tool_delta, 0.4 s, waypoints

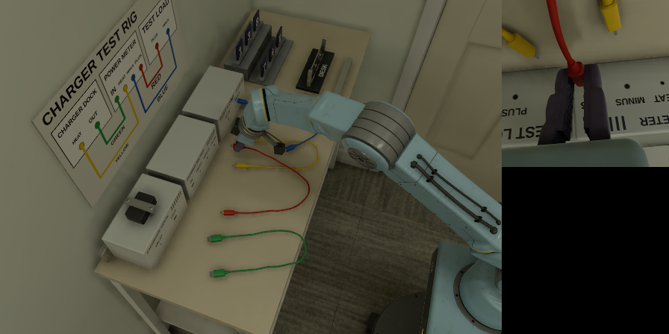R -64 912 700, -39 92 8, -20 0 -98, 11. Camera 967, -3 82 57, 100 3 0

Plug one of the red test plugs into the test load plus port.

R489416509506500515489
